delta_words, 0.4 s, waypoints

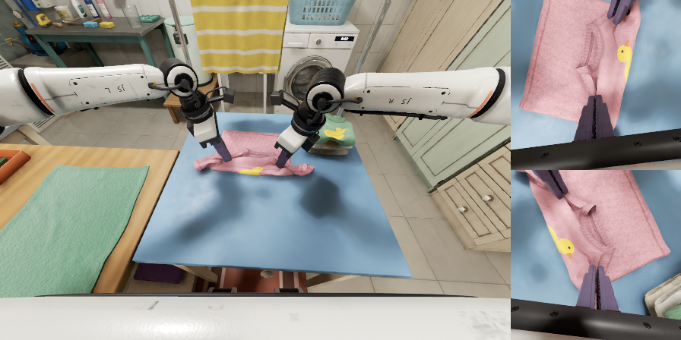R 81 408 348, -19 97 16, 65 0 76, 4. L -92 407 372, 24 97 5, 23 0 -97, 2. Base. Head 0 52. Camera 1227, 0 79 62, 100 0 0

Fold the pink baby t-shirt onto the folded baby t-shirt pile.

R right 2 up 3 near 1 ccw 1 close 4 L left 1 up 4 near 1 tipaway 0 open 3 B500500500
